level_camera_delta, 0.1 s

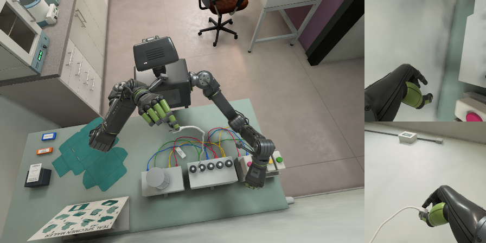R -50 422 180, 60 26 -76, 15 -97 -21, 1, tips 15 36 124, 16 58 125, 7 45 62, -10 43 56, -22 42 51. L 277 893 83, 31 94 -17, 53 -2 85, 14, tips 15 -27 124, 16 -67 125, 7 -44 74, -10 -40 66, -21 -39 60. Base. Camera 1175, -7 91 42, 100 7 0

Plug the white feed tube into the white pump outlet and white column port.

R500501498500500500499t502511497i502490497m500500500r500499500l500500500 L500501498500500500500t500500500i500500500m500500500r500500500l500500500 B495501500
